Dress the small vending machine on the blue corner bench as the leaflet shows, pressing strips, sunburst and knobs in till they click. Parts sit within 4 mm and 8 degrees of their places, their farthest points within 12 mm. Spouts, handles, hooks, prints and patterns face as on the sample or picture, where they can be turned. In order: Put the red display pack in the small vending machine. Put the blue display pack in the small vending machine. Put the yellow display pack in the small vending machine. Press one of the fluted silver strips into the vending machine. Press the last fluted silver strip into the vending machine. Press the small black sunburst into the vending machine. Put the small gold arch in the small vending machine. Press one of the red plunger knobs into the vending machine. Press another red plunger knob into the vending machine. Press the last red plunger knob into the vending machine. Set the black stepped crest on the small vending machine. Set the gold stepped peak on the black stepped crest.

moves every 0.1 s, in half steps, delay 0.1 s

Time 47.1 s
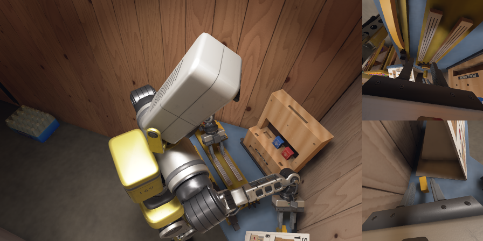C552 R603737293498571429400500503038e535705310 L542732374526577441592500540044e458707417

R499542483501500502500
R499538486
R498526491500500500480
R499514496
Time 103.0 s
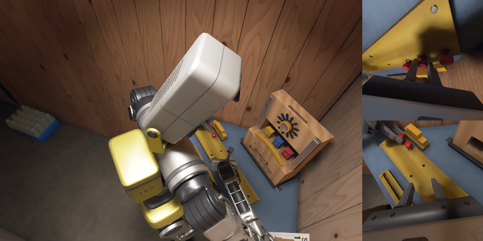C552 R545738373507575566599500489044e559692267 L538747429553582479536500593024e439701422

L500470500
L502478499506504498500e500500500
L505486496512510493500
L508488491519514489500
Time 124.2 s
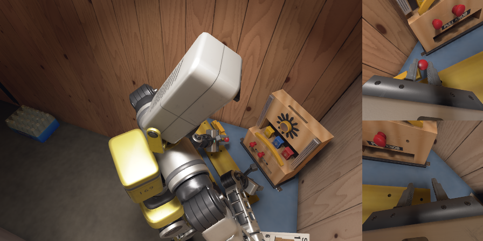C552 R581730336568572515552468421046e555690256 L558732397585543532498563422024e468696434

R489500481512528524500 L526492450516512494500
R489498481512526524500 L527492451515514493500
R488498482513526525500 L527494451515514493500
R488498482513528525500 L526496453515514493500
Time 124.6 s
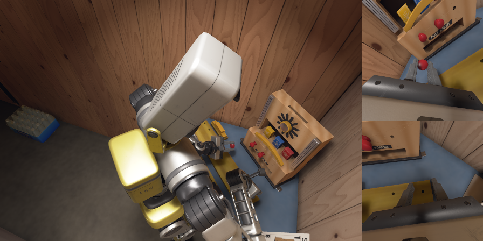C552 R579730333558581510541482410046e554690255 L563730388589536529494571429024e473699429

R486498483512528527500 L525494456516514492500
R486498483512528527500 L525494458515514490500
R484498484513528525500 L525494458514514491500
R484496484512528524500 L525494461514514491500
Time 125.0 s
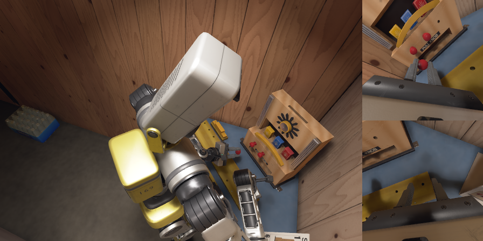C552 R576730329543590508523498403046e553689253 L569729378593527523492579439024e478701424

R483496486512526524500 L525494464514514491500
R483498486513526525500 L524496467514516491500
R481498487513528525500 L524498470513516494500
R481498487513528525500 L524498472513516494500
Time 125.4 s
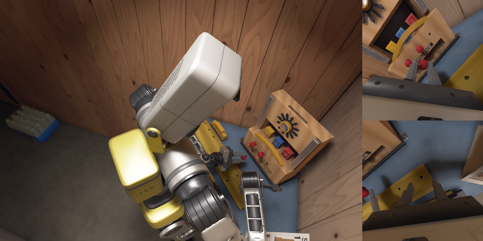C552 R572729326527596510503509400046e551689249 L574728370597519516492585448024e483701421

R480500488512528524500 L524496475514514491500
R480500488512528524500 L522498477514514491500
R480502491513526523500 L520498481512514493500
R486502493509516514500 L512498490507510496500
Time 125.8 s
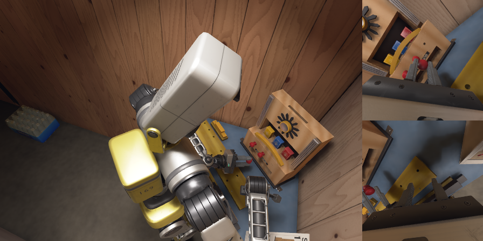C552 R568729323512598515480517404046e548687245 L579728365599513507491590458024e488700419

R495500497502506506500 L505500496
hold
L500500500
R500500500501502502500 L502498499502500499500
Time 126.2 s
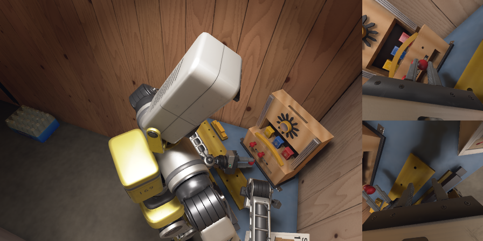C552 R566729322507598518471519406046e547687243 L581728363599511503491592462024e489700419

R492502496505510509500 L509498492507506496500e514492501
R482504491510522518500 L517498486511512494500
R475506489512528524500 L521500485512516493500
R474506490513528525500 L521500485515516493500
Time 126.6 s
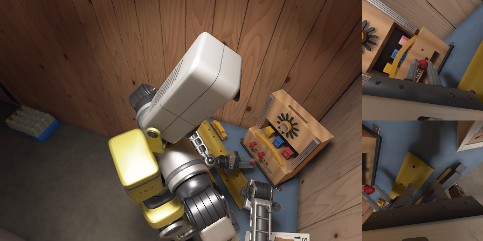C552 R564729321502598521463520409046e545686241 L583727362600508499492594466024e491698419

R474508490513528525500 L523500487515514493500
R474508490513528525500e467492473 L523500487515514493500
R474510490512528524500 L521500488513516494500
R472512492512528524500 L519500489516516494500
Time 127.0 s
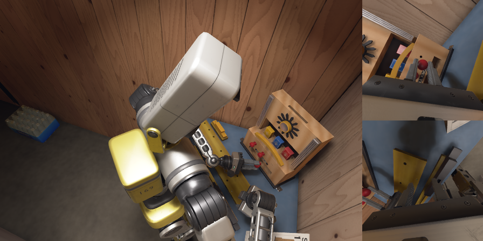C552 R559731319489594531441519422046e539684235 L588727359599503489494597477024e496696419

R472514492513528525500 L521500491516514494500
R474516490513528525500 L521500491515514493500
R474516490512528524500 L518502490513514494500
R474516493512526524500 L516502492513514494500
